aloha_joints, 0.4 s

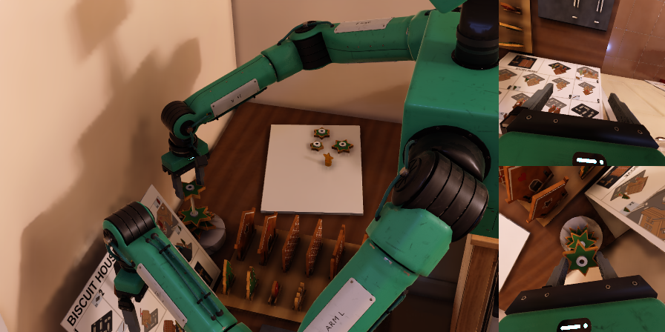R joints 69 20 -88 69 -106 78 -101, 681 -103 182, 0 1 -100, 49 87 0, 55. L joints 34 35 -24 100 46 -115 28, 584 326 271, 0 0 -100, 0 100 0, 110. Torso joints 845. Base. Camera 60 1071 1329, 28 -72 -64, -95 -32 -6
[0.588, 0.603, -0.413, 1.737, 0.809, -2.011, 0.483, 1.00, 1.213, 0.353, -1.530, 1.202, -1.857, 1.366, -1.755, 0.50, 0.845, 0.000, 0.000, 0.000]

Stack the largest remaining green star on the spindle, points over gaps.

[0.588, 0.603, -0.413, 1.737, 0.809, -2.011, 0.482, 1.00, 1.202, 0.344, -1.535, 1.182, -1.861, 1.353, -1.771, 0.45, 0.845, 0.000, 0.000, 0.000]
